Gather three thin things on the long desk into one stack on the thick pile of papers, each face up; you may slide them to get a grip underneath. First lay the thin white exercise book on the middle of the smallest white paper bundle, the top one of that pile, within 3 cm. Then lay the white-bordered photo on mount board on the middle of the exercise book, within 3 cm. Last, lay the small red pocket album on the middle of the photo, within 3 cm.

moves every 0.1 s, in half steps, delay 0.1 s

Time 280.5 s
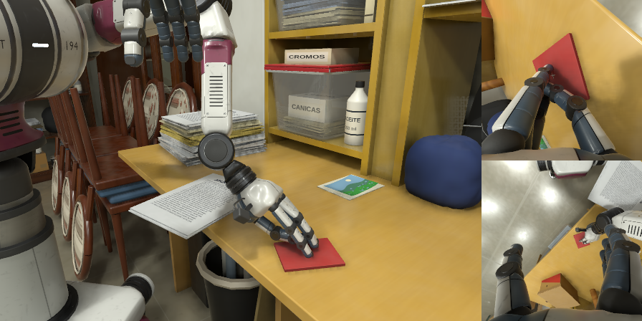C519 R474498359500600500519500598126t500425645i523574647m500574647r477574647e418420306 L522588385564572473433569527000t500476637i523476658m500469656r477476658e480473432

L408512532502466505500i500516498r500522496e491506470
L411512529502468505500t500490491i500518497r500521496e491510470
L416512529502470505500t500492493i500520496r500522496e494514474
L427512526503474506500t500493494i500524495r500522495e495516479
L440514522502478508500r500523495
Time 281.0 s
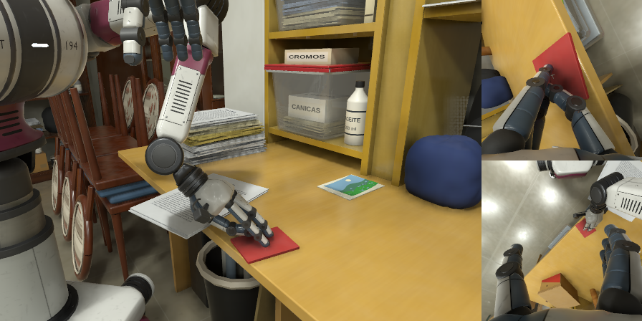C519 R474498359500600500519500598126t500425645i523574647m500574647r477574647e418420306 L500588393569572492429570507000t500475636i523478658m500467656r477477658e478474426

L460500515501484507500i500523494m500518497r500524494
L479478509i500525494m500515498r500524494
L494462503502498505500t500490492i500524493m500514498r500524494
R500498500 L502454501t500493494i500519493m500513499r500521493
L504464500i500497501r500499501
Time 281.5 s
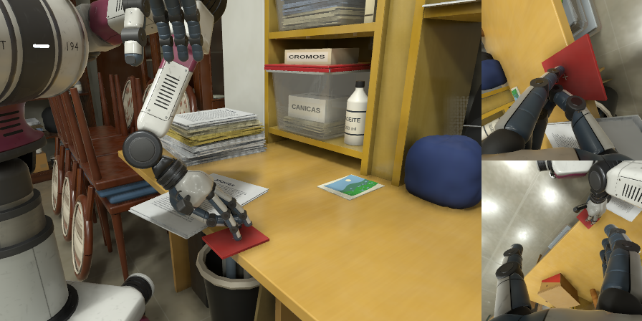C519 R474498359500600500518500598126t500425645i523574647m500574647r477574647e418421306 L492583396568574500426568500000t500475636i523500653m500468656r477499653e477471425

L502484501t500491491i500490504r500489504
Lt500493493i500488504r500486505
L500500500t500494494i500491503r500490503
Lt500494494
R497492501e490486510 L500492500t500493494i500496501r500498500e492488493
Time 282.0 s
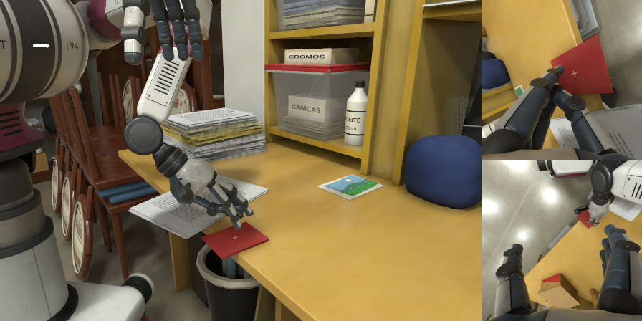C519 R474498359500600500519500598126t500425645i523574647m500574647r477574647e417420306 L492578396567574500426567500000t500475636i523495654m500467656r477493655e477466427

R497476501e475460530 L501476498501500498500e477464483
R496458500499500497500e466440541 L500458500499500497500t500491492e464442478
R496450500e469436540 L497450501t500494495e461434479
R500452500e477442538 L499452502t500493495m500514498e464436483
R507464499e486450534 L500462500501500503500e469446481
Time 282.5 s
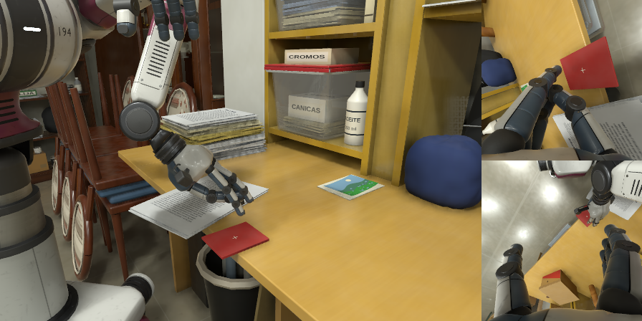C519 R473489359502600499519500598126t500425645i523574647m500574647r477574647e411409313 L492570396569573500427569499000t500475636i523491655m500467656r477491655e470455423

R507476499501500503500e493454530 L500476500t500494495e475460479
R503490499e498470524 L498492499501500503500t500493494m500514499e484480480
Re500490513 Lt500494494e492494489
Lm500514500
Lt500494494
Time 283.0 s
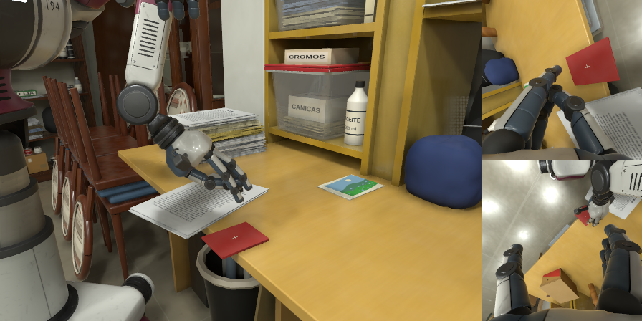C519 R474484359500600500519500598126t500425645i523574647m500574647r477574647e409400320 L492564396567574500426567500000t500474636i523491655m500467656r477491655e464446418

hold
L501498503m500515499
L517502511502500505500t500494495e514498528
L538506523502500513500t500493494m500515498e529504559
L560510540503500520500t500494495m500518497e527496567
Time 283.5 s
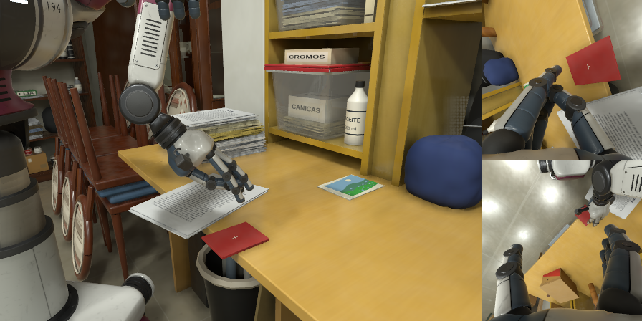C519 R474484359500600500519500598126t500425645i523574647m500574647r477574647e409400320 L494565397566575501425566500000t500475636i523491655m500467656r477491655e465446421

L577514551505500523500t500493494m500514498e519490558
L584516555505500523500m500513499
L587514559504502523500
L586514560502504517500t500493494e502500508
L585514562500504512500e502508496
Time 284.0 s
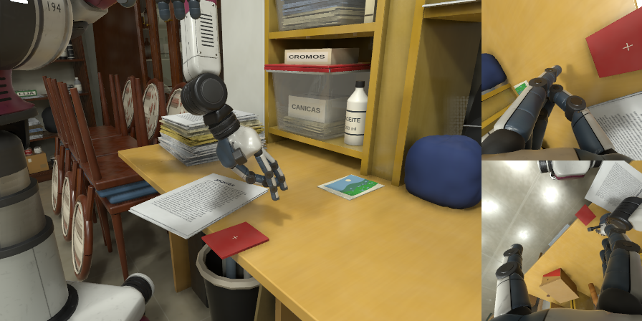C519 R474484359500600500519500598126t500425645i523574647m500574647r477574647e409400320 L513569410550587504413550503000t500475636i523491655m500467656r477491655e471445435

L581514560500506509500e508520502
L580514562499508506500
L578516565497508501500
R500500500 L578514565497510494500
L575518568496512491500
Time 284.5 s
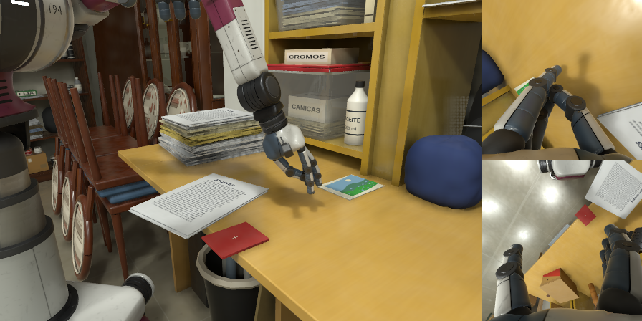C519 R474484359500600500518500598126t500425645i523574647m500574647r477574647e409401320 L536573427544590500410543508000t500475636i523491655m500467656r477491655e473450435

L576518569495514488500
L575518571493516483500
L573518571492518477500m500514498
L572516576491518475500t500493495
L572516573492518473500
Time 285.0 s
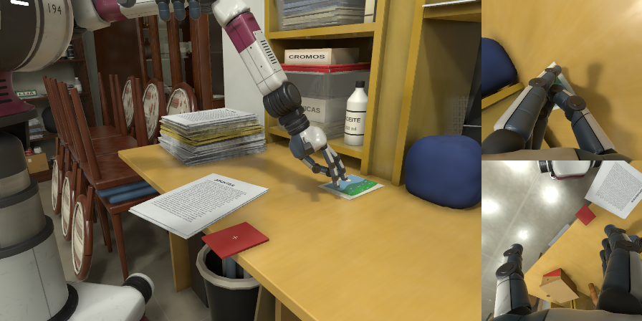C519 R474484359500600500519500598126t500425645i523574647m500574647r477574647e409401320 L556578445553584489418554518000t500475636i523491655m500468656r477491655e479465464

L558512561493514476500t500493494m500514499
L540508547494510481500t500491491
L522502526t500494494m500514500
hold
Lm500515499
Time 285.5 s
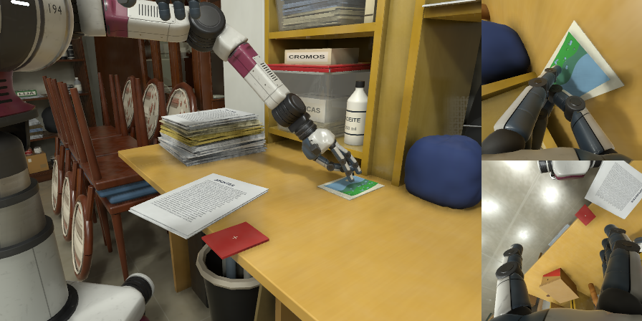C519 R474484359500600500518500598126t500425645i523574647m500574647r477574647e409401320 L569581459565573478431568523000t500474636i523491655m500466656r477491655e475483485

Lt500493494
Lt500493494m500515498
Lt500494495m500514498
Lt500493494
hold
L501500498
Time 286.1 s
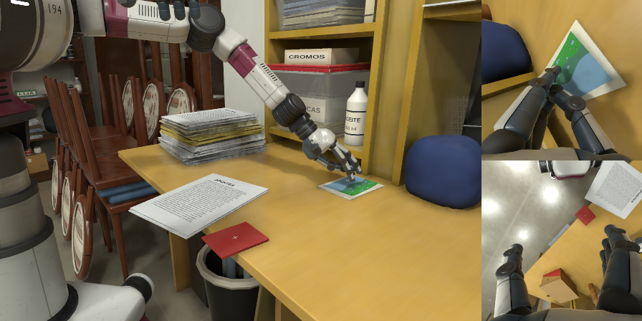C519 R474484359500600500518500598126t500425645i523574647m500574647r477574647e409401320 L569581459565573478431569523000t500475636i523491655m500468656r477491655e475484485

Lt500493493m500514499
Lt500495495m500514500
Lt500495494
L501504498
L501516498t500492493m500514499
L498526499
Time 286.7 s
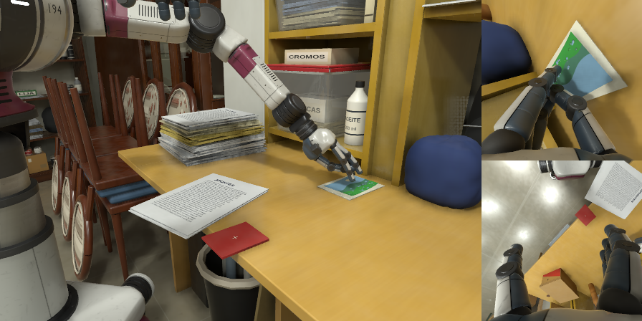C519 R474484359500600500519500598126t500425645i523574647m500574647r477574647e409401320 L569581458565573478431569523000t500476636i523491655m500468657r477491655e475484485

L498532499t500492494m500516497
L500532500t500492494m500514498
L498528499m500513498
L494526490t500493494m500513499
L494524469t500493493i500503500
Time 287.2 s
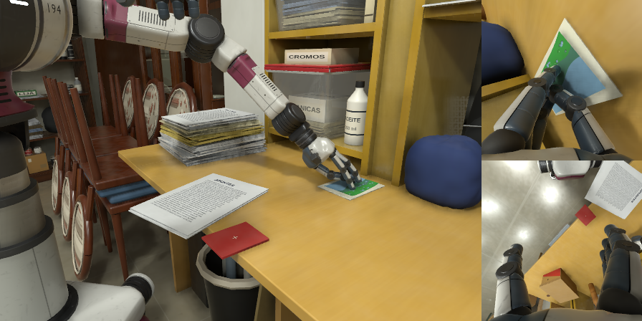C519 R474484359500600500519500598126t500425645i523574647m500574647r477574647e409400320 L569587458566572478431569523000t500475636i523489656m500468656r477489656e474491484

L489522441501502503500t500493494i500504499
L481520417t500494495i500507499
L477518405t500493494i500511498
L473516403t500494495r500512498e509506459
L471516402i500515497r500514497
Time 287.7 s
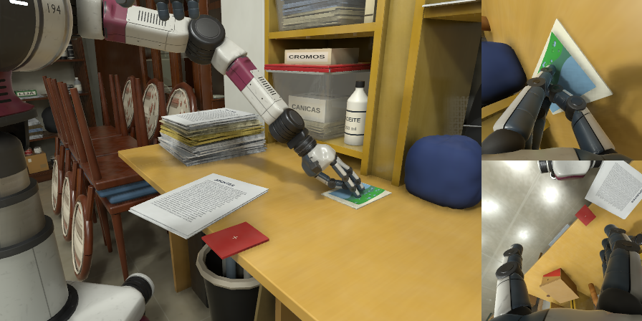C519 R474484359500600500519500598126t500425645i523574647m500574647r477574647e409401320 L566588444567571479432570523000t500475636i523481657m500467656r477482657e476491480

L468516405t500492494i500516496m500514498r500512498
L463518405t500493494i500516496r500513497
L462518406t500494495i500517496r500514497
L457518408t500493495i500516496r500516496
L454520409i500517496m500514499e502512458
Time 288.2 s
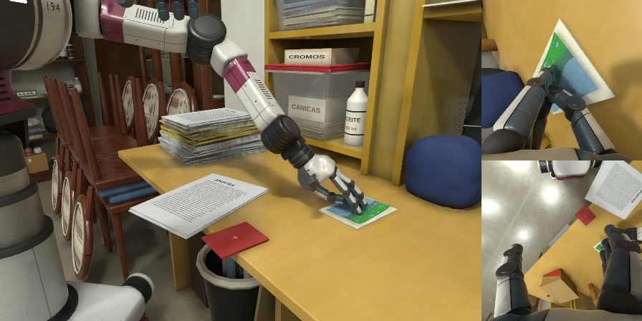C519 R474484359500600500519500598126t500425645i523574647m500574647r477574647e409400320 L559588421567571479433570522000t500475636i523484657m500468656r477485657e477491471

L451520410t500494494i500518495r500516496
L448520412t500494494i500519495r500517496
L443520412i500519494m500514500r500518495
L442522414i500520494
L440522417i500521494m500514499r500519494
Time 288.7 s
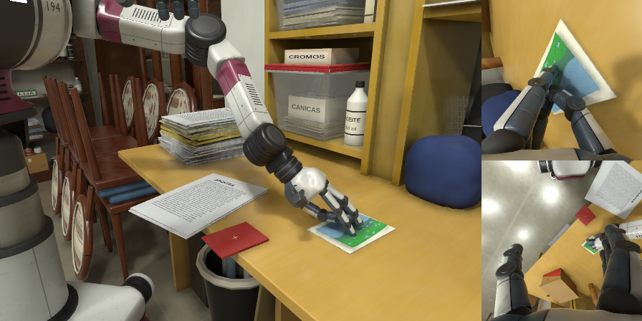C519 R474484359500600500519500598126t500425645i523574647m500574647r477574647e409400320 L548587399567571479433571522000t500475636i523486656m500467656r477486657e478492461

L436522422i500520494r500517495e496518457
L436522426i500521493m500515498r500519494
L435524431i500521493
L436524433r500519494
L434524437t500493495i500521493
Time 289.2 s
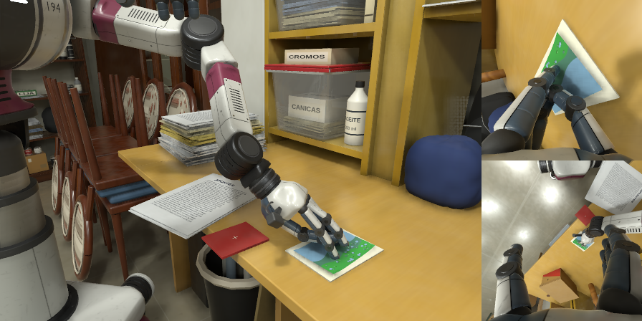C519 R474484359500600500519500598126t500425645i523574647m500574647r477574647e409400320 L535587381568571479433571522000t500475636i523489656m500468656r477489656e477494450

L435524440i500522493r500519494
L434524441t500494495
L437524445t500493494r500520493e486522463
L446524452t500491492i500523492m500514499
L459516466t500494494i500524492r500521493
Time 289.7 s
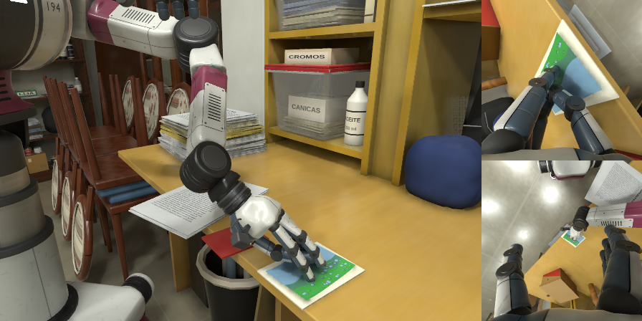C519 R474484359500600500519500598126t500425645i523574647m500574647r477574647e409400320 L521587366568570479433571522000t500475636i523488656m500467656r477489656e475496440

L474500481
L487478491i500523492
L495450497
L500426500i500513494r500510496
L502416501500500500500t500493495i500492503m500514498r500490504e513442518
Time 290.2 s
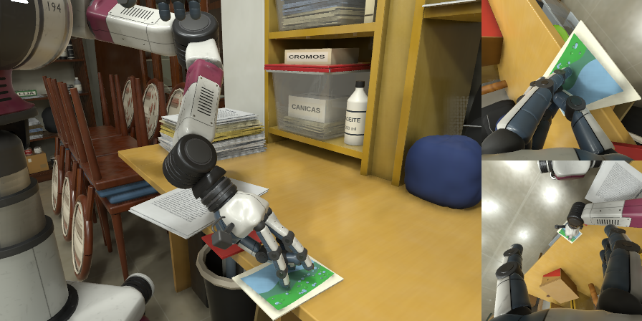C519 R474484359500600500519500598126t500425645i523574647m500574647r477574647e409400320 L515581362566572478432569523000t500475636i523509649m500467656r477507650e476492438

L503428499i500486506r500487505e509454516
L503448499t500494496i500485506m500514498r500486505
L501468498t500493494i500487504r500489503
L500486500t500494494i500491502m500514499
hold
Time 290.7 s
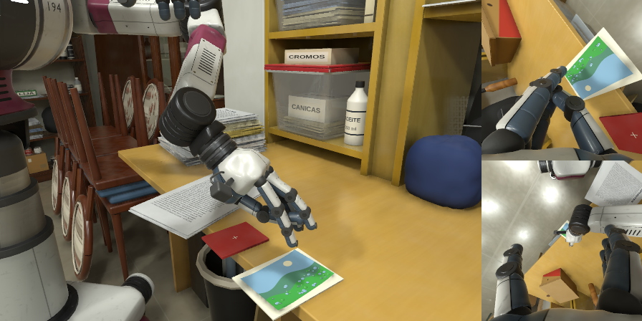C519 R474484359500600500519500598126t500425645i523574647m500574647r477574647e409400320 L516565362566572478432569523000t500474636i523498654m500467655r477496654e478480442

Li500496501m500514500
hold
L500502500m500515499
Lm500519497
L501504503m500515498
Lt500493494
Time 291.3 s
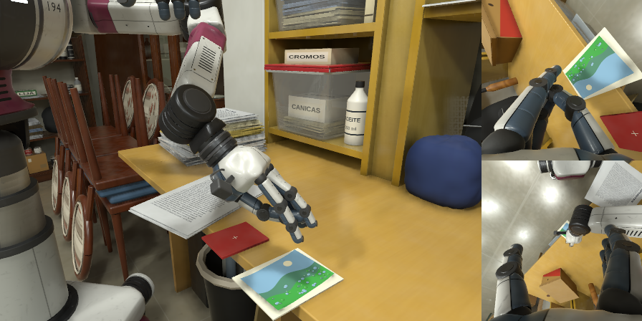C519 R474484359500600500519500598126t500425645i523574647m500574647r477574647e409400320 L516564362566572478432569523000t500475636i523490656m500468656r477491655e478479442

Lt500495495
Lt500493494m500514499
Lt500491491
R500500500 L500500500t500493494m500514500
R500490500e493488508 L498488499e494456478
R497472501e489468517 L498470499e482404449
R497458501e488454518 L499456497m500518497e471382436
R498458499e493454517 L500458500t500494495m500517497e466392438
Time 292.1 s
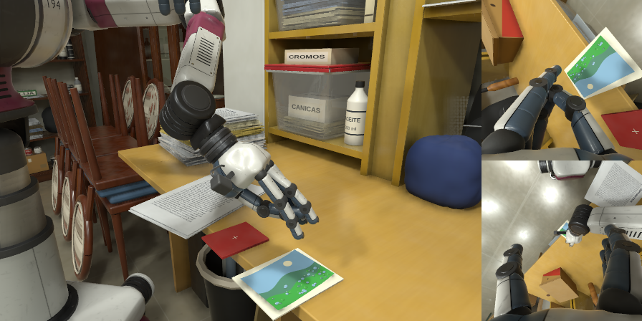C519 R474481359500600500518500598126t500425645i523574647m500574647r477574647e408397322 L516562362566572478432569523000t500475636i523491656m500466657r477491655e476470437

R503470499e497460514 L501470503t500493494m500515498e466412441
R505484498e499474511 L502484501m500513499e468436446
L500496500t500494495e476464460
R500500500 Lm500514499
Lt500493494
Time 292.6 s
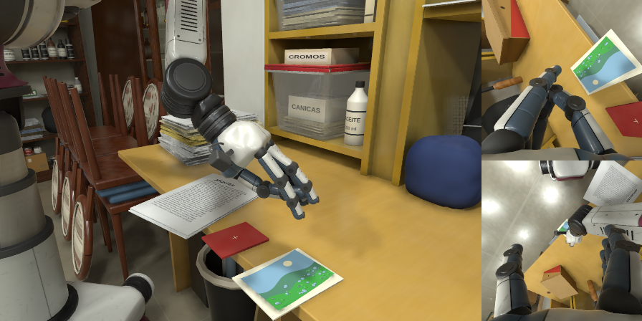C519 R474474359500600500518500598126t500425645i523574647m500574647r477574647e407389326 L516555362566572478432569523000t500475636i523491656m500467656r477491655e468449423

Lt500491492
Lt500493495
Lt500498499i500497501m500505500r500496501
Lt500517511i500482502m500495500r500481502
L500500500t500550520i500459499m500474497r500459499
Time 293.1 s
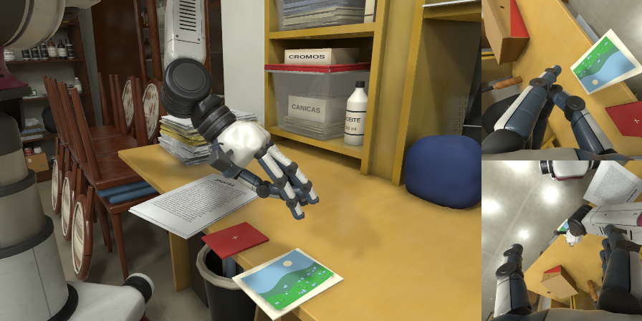C519 R474474359500600500519500598126t500425645i523574647m500574647r477574647e407389326 L516555362566572478432569523000t500475636i523490656m500467656r477491656e468449422

Lt500583514i500450494m500460492r500449494
Lt500590499i500455491m500461490r500455491
Lm500477492
Lt500538489i500482493m500489495r500482493
Lt500518492r500490496
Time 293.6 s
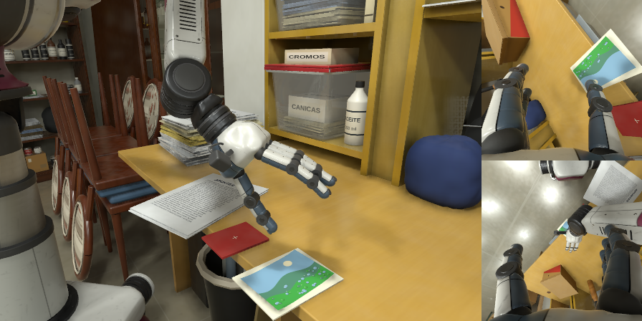C519 R474474359500600500519500598126t500425645i523574647m500574647r477574647e407389325 L516555362566572478432569523116t500560651i523436651m500426648r477436650e468449422

Lt500507497m500499499
R498500492 L492496510496504498500t500495499i500506499m500510500r500507499
R495500477 L481486526494510494500t500489500i500511500m500514500r500512500
R492500457 L468476546487516491500i500511500r500512500
R487500436 L455470562483522486500t500491499i500511499m500509499r500511499
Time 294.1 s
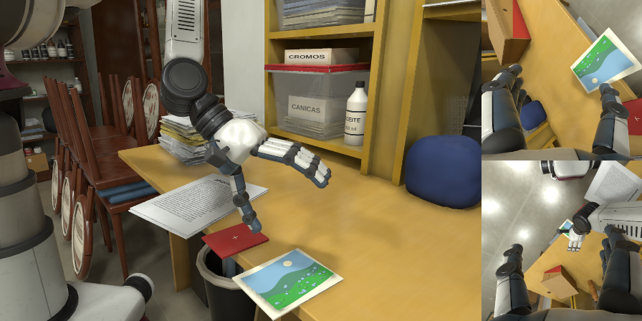C519 R474474357500600500518500598126t500425645i523574647m500574647r477574647e406389324 L514553365566570474434571524121t500571646i523434647m500432647r477434647e469448426

R487500424 L446468571479524484500t500493500i500511500m500511500r500511500
R486500422 L439470574479522484500t500493500i500511500m500512500r500512500
R488500434 L432476575480516482500t500493500i500512500m500512500r500512500
R490500451 L427482576480512482500t500492500i500512500m500512500r500512500e511534584
R495500472 L423490574482506483500t500492499i500512500m500512500r500512500e511546576
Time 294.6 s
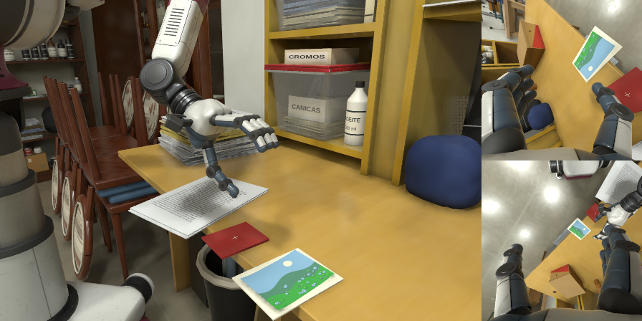C519 R470474338500600500518500598126t500425645i523574647m500574647r477574647e399389312 L499545383568554451449583521093t500559645i523450647m500448646r477451647e475447452

R499500490 L421498573485500482500t500491499i500512500m500512500r500512500
L421508571486496483500t500490500i500512500m500512500r500512500
R501500498 L418512567489492483500t500490500i500510500m500512500r500505500
L417518564492488482500t500489500i500505500m500505500r500505500
R500500500 L416524561493484483500t500489500i500504500m500505500r500504500e487632516
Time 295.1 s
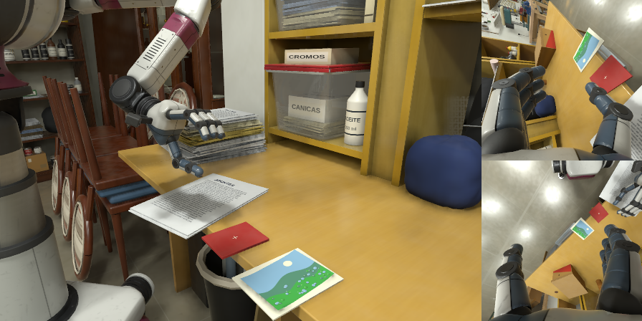C519 R469474334500600500519500598126t500425645i523574647m500574647r477574647e398389310 L478544402575536444463592509064t500547645i523467647m500465646r477467647e477463465

L416528559495480484500t500488500m500503500e469654540
L414534558495478484500t500496500i500501500m500501500r500501500e438674585
L413538555498476483500t500494499i500504499m500505499r500505499e395682622
L414540558501474482500t500497500i500501500m500501500r500501500e359666628
L415542556503472481500t500495500m500501500e340640606
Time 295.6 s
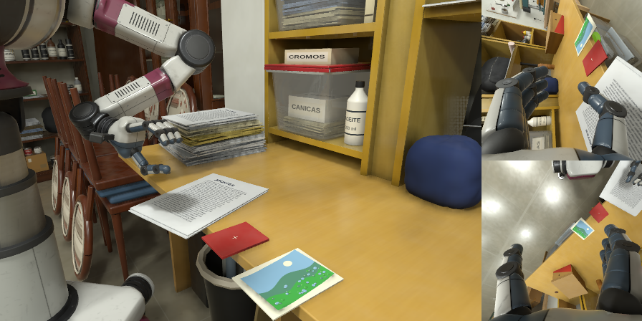C519 R469474334500600500519500598126t500425645i523574647m500574647r477574647e398389310 L456551417588521458476597498048t500536645i523471647m500470646r477471647e464504482

L415546552506470481500t500492499i500503500m500503500r500502500e332616579
L414548549508470481500t500497500i500499500m500500501r500499500e331592556
L414548549507470483500m500499500e333568539
L421556544506474485500e349548522
L431570535504478489500m500499500e370536504
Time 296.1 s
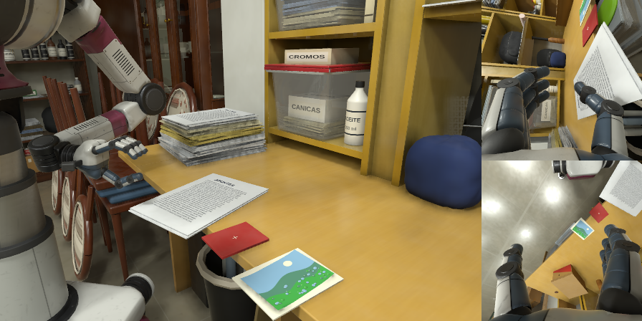C519 R469474334500600500519500598126t500425645i523574647m500574647r477574647e398389310 L434562432599507485493600498040t500530645i523472647m500472647r477472647e421533501

L449584522502486492500e394528490
L471594511500496496500e413520484
L487588502e433514484
L494570499501502503500e451510485
L498544499e471506491
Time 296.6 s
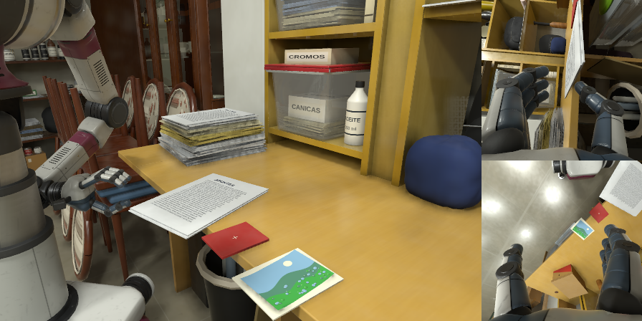C519 R469474334500600500519500598126t500425645i523574647m500574647r477574647e398389310 L422584437600499496501600499042t500530645i523471647m500471647r477471647e393540499

L498518499501502503500
hold
hold
hold
hold
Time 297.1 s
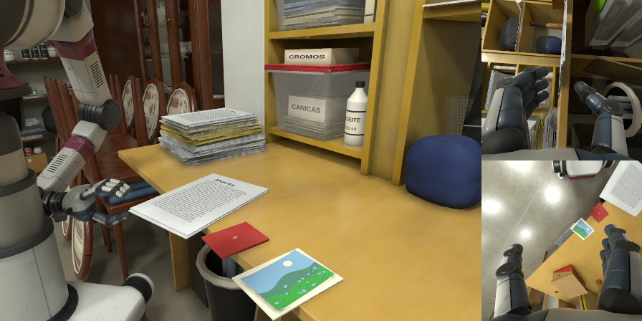C519 R469474334500600500519500598126t500425645i523574647m500574647r477574647e398389310 L422589437600500494500600500042t500530645i523471647m500471647r477471647e389541498

hold
hold
L500498500
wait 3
L513502509t500495500i500505500m500505500r500505500e495494509
L528504520e493490517
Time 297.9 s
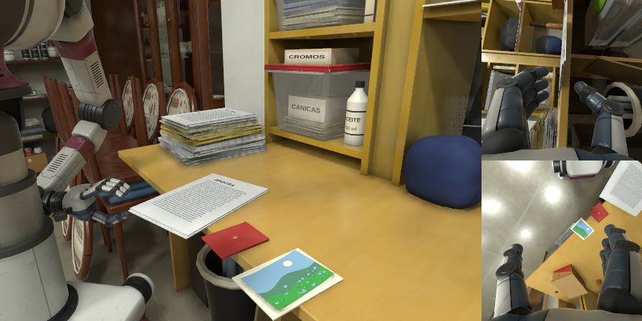C519 R469474334500600500519500598126t500425645i523574647m500574647r477574647e398389310 L422589437600500494500600500042t500530645i523471647m500471647r477471647e390541498

L542504514498500499500i500505500m500505500r500505500e506492515
L553502504t500495500i500505500m500505500r500505500e520496509
L560500499t500495500i500505500m500505500r500505500e528498506
L560500499i500505500m500505500r500505500e529496505
L558500498t500495500i500505500m500505500r500505500e529496502
